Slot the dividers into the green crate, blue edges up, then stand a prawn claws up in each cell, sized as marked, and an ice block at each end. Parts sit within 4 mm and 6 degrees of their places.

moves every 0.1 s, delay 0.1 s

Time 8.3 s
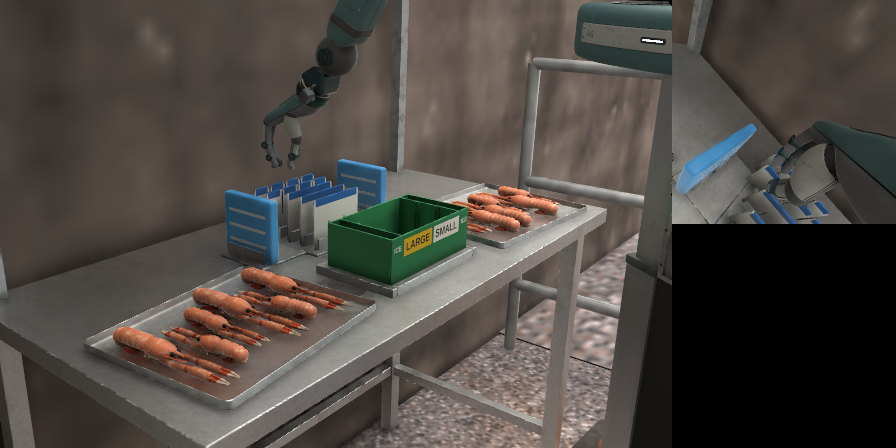C518 R476584604501600499419501558017t515531625i524563625m506563625e545462561

R513507545501507500500
R511512532500505500500
R507514519500503500500
R504510508
R501503503
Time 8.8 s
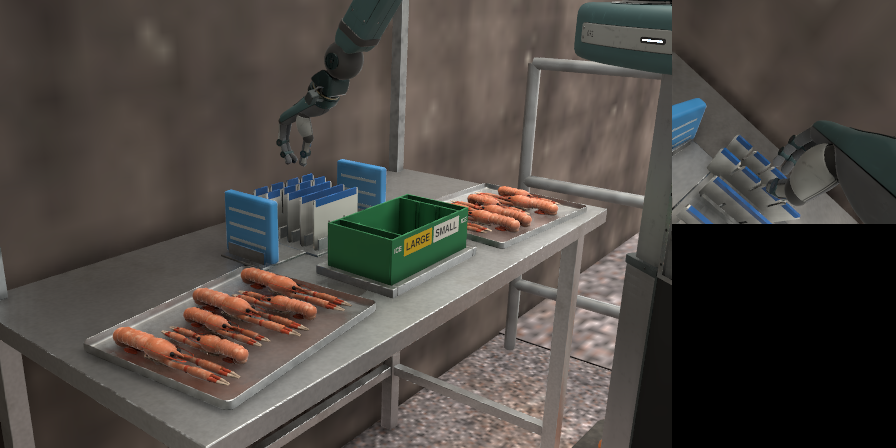C518 R481589621501600499425501566017t515531625i524563625m506563625e549470567

hold
hold
R500509499
R500518499
R500521499501500501500
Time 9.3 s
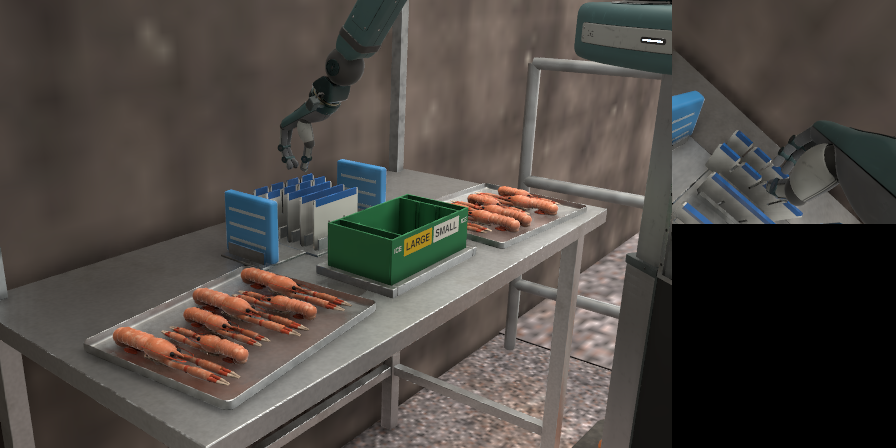C518 R481593622500600500425501566017t515531625i524563625m506563625e548474568

R500519500
R500516500
R500513500
R500512499
R500511499
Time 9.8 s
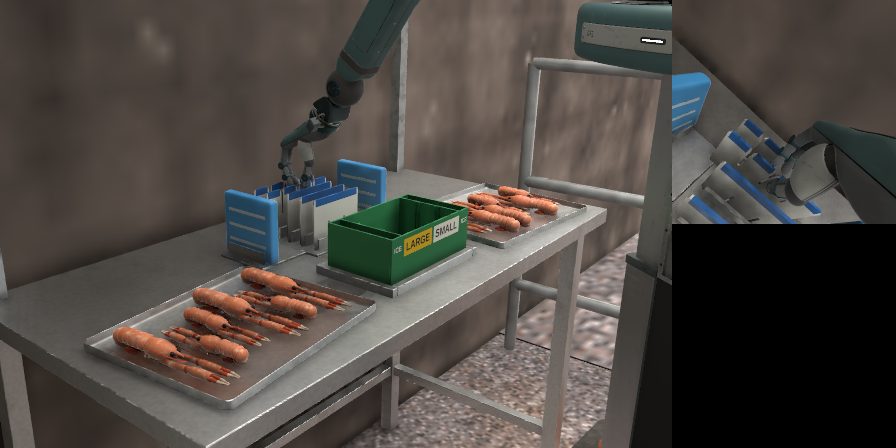C518 R481602622500600500425499566017t515531625i524563625m506563625e548482568

R500506500
hold
R500500500
Rt500507499i500496500m500496500
hold
Rt500506500i500496500m500496500
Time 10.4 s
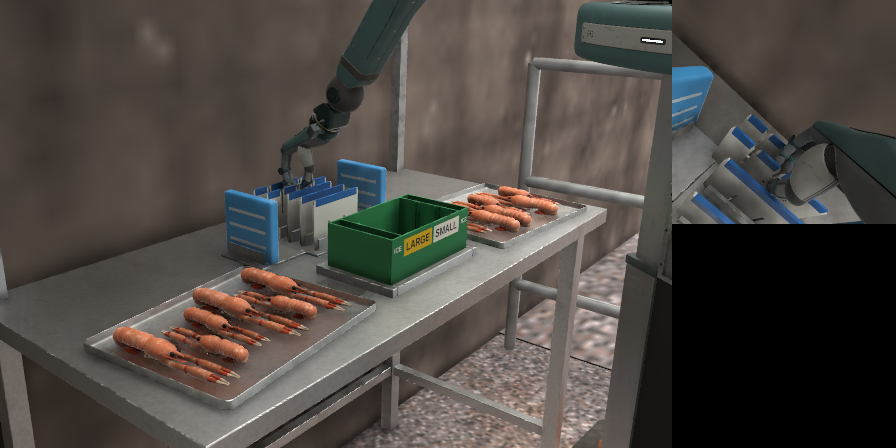C518 R481603622499600500425499566012t515534624i524561625m506561625e548484568

Rt500503500i500496500m500496500
Rt500503500i500496500m500496500
Rt500504500i500495500m500496500
Ri500495500m500496500
Rt500499500m500496500
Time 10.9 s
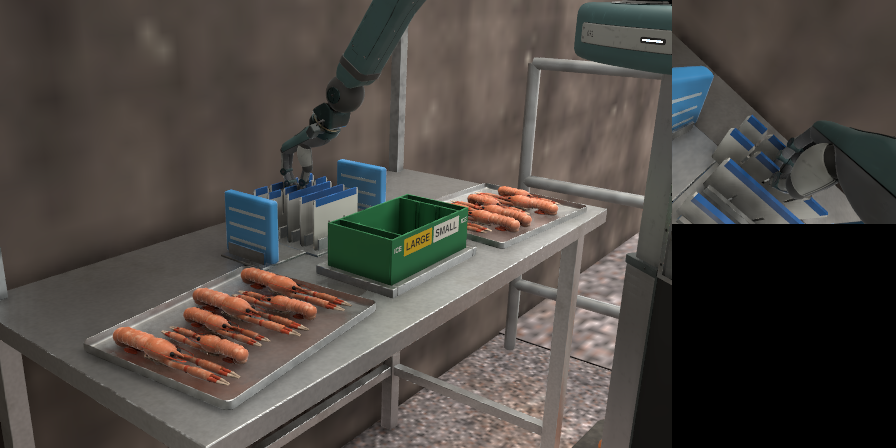C518 R481603622499600500425499566001t516539624i524555626m506556625e548484568

Rt500502499i500499499m500500499
Rt500507498i499498499m500499499
Rm500500499
Rt500506498
Rm500498499
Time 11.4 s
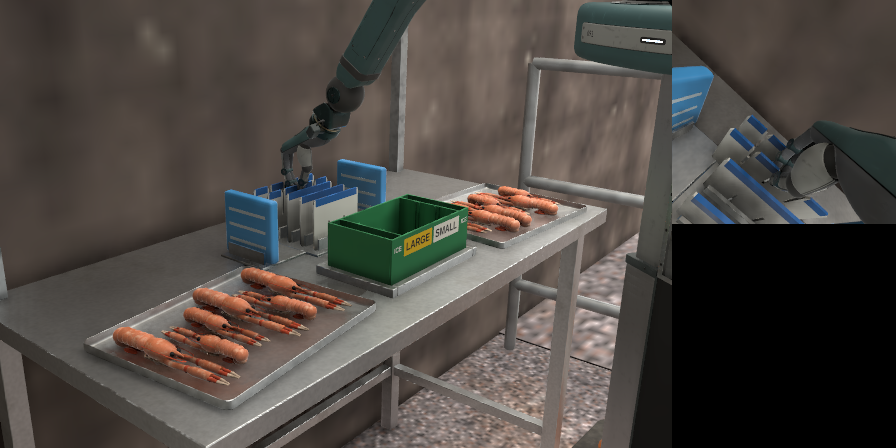C518 R481603621499600500425499566000t515540624i524555626m506555625e548484568

hold
Rt501504499
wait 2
R500488500
R500475500
R500464500
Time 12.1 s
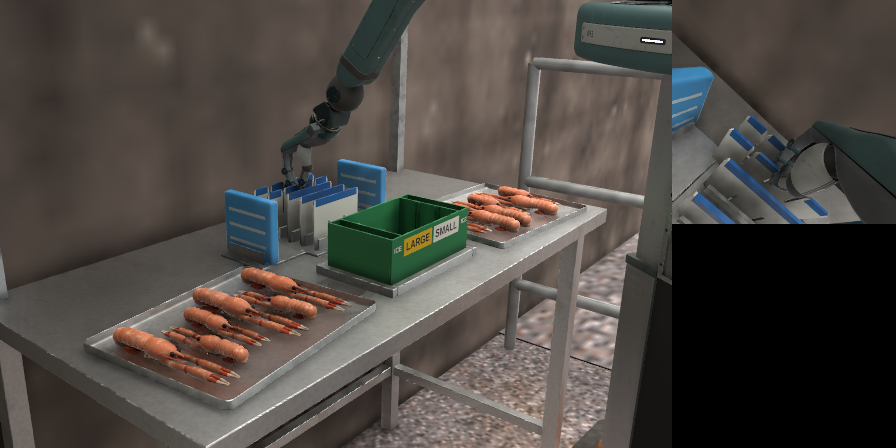C518 R481600622499600501425499566000t515540624i524554626m506555625e548479568

R501459500
R500456500
R501456499
R506460494
R514466488
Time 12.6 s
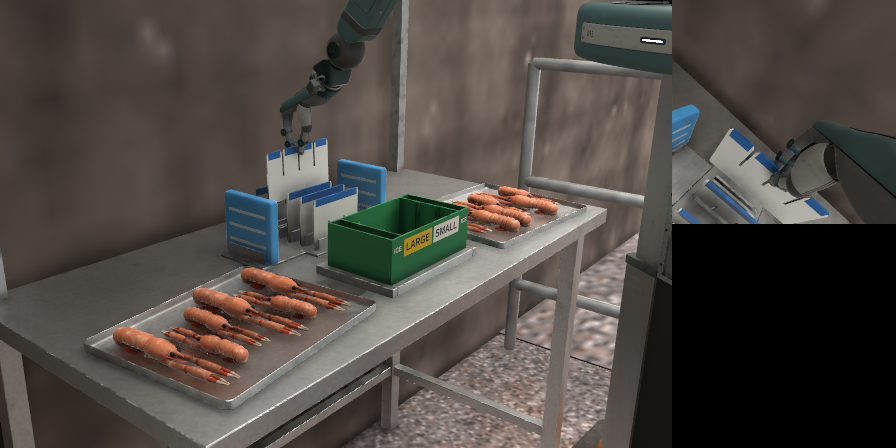C518 R481578621499600501425499566000t515540624i524554626m506555625e551458566

R525483478
R535499470
R540505466
R541504465
R541501465
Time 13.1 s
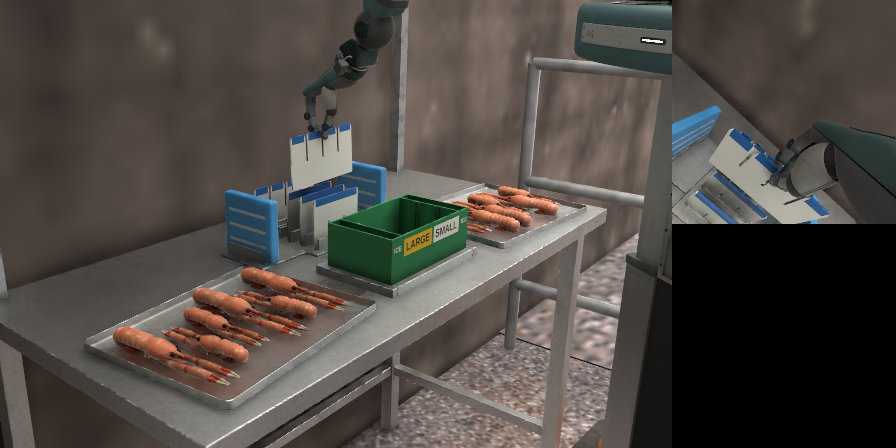C518 R498573607499600501425499566000t516540624i524554626m506555625e555442562

R540499465
R540497466
R540497466
R538499468
R533504471
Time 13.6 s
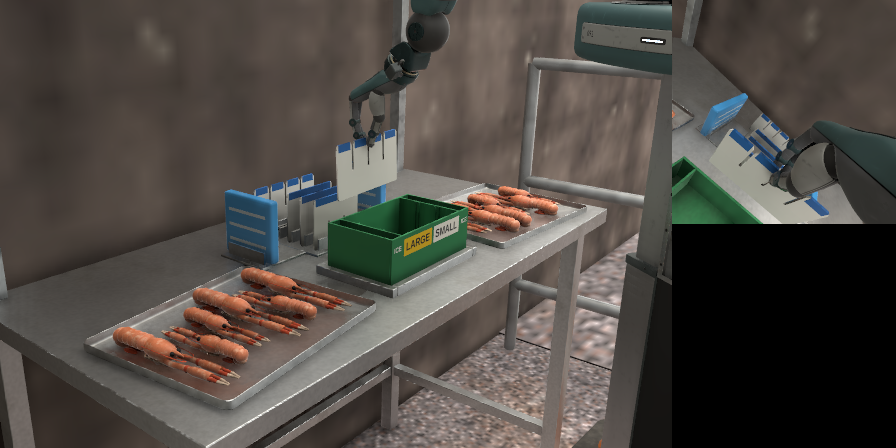C518 R520572588499600501425499566000t516540624i524554626m506555625e559433558

R521512482
R509518492
R502513498
hold
hold
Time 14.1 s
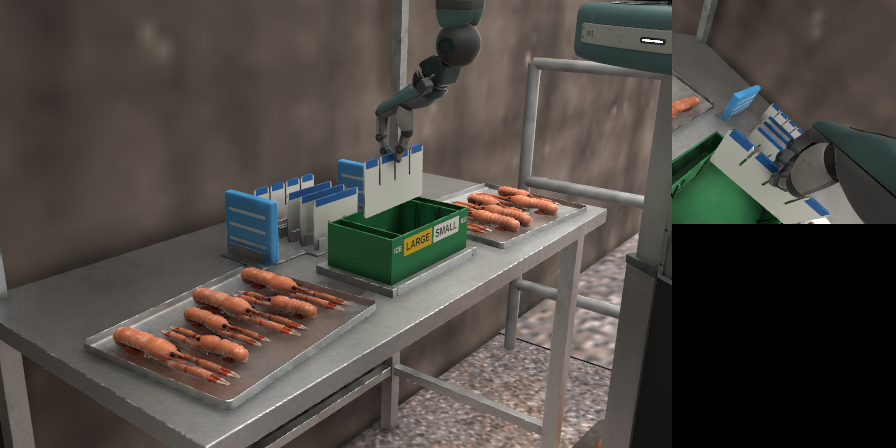C518 R527577582499600501425499566000t516540624i524554626m506555625e558437560

hold
R498505500501500501500
R496509500501500502500
R496509499
R498507499
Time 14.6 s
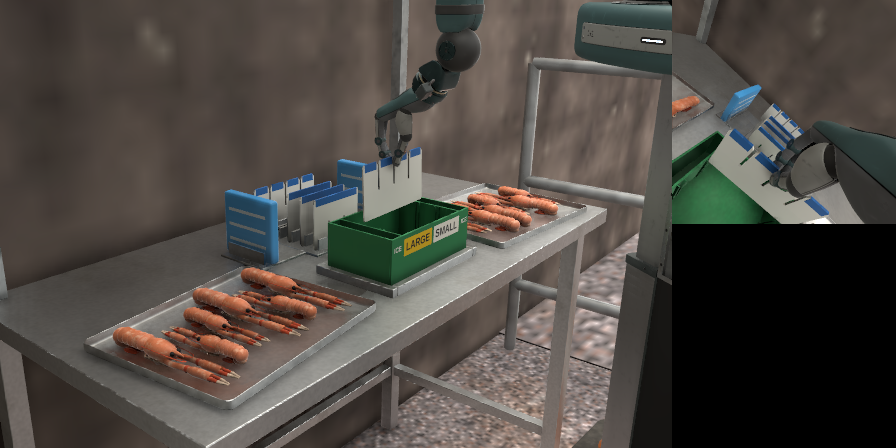C518 R526579582498600501425497566000t516540624i524554626m506555625e556440561

R500507500
R500508500
R500510500
R501513500500501501500
R501518501
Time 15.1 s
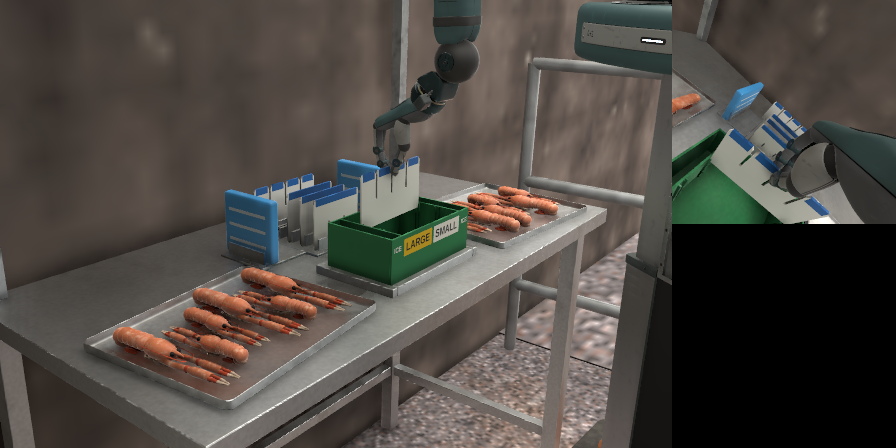C518 R526584581498600501425497566000t516540624i524554626m506555625e554445563

R501523501499502501500
R501528501
R500530500
R500527500
R500522500
